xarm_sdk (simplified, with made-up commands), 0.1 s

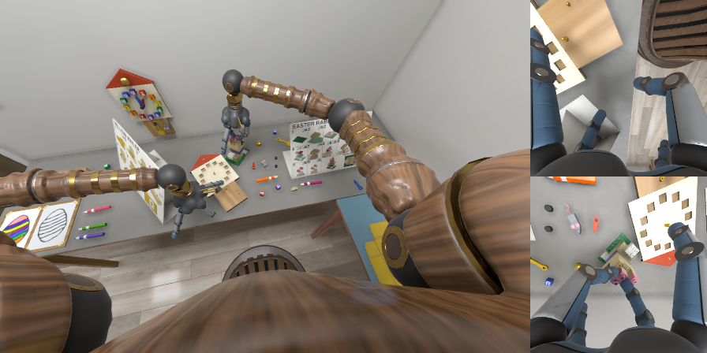R 732 20 179, -1 9 -100, 61 79 7, 11, tips 0 -14 179, 116 0 177, 0 16 178, -116 0 177. L 413 221 103, 0 0 -100, -68 -73 0, 80, tips 0 49 179, 143 0 160, 0 -50 179, -146 0 158. Base. Camera 103 -10 857, 48 -9 -87, -18 -98 0
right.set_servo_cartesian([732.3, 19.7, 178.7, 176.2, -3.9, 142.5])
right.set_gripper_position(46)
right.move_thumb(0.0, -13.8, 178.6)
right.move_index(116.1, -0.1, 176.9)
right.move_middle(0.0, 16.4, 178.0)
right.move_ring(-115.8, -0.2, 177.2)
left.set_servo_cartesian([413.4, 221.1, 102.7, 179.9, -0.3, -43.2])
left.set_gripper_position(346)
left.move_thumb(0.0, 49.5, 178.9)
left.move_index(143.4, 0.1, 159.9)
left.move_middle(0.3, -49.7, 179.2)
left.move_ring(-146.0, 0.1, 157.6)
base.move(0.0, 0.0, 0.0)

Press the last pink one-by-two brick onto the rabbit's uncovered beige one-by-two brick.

right.set_servo_cartesian([732.2, 19.8, 169.1, 176.6, -3.2, 141.9])
right.set_gripper_position(0)
right.move_thumb(0.0, -6.0, 174.2)
right.move_index(116.4, -0.1, 177.0)
right.move_middle(0.0, 5.2, 171.7)
right.move_ring(-115.5, -0.2, 177.4)
left.set_servo_cartesian([413.4, 221.0, 102.7, 180.0, -0.2, -43.2])
left.set_gripper_position(344)
left.move_index(147.1, 0.1, 156.3)
left.move_middle(0.3, -49.6, 179.3)
base.move(0.0, 0.1, 0.0)
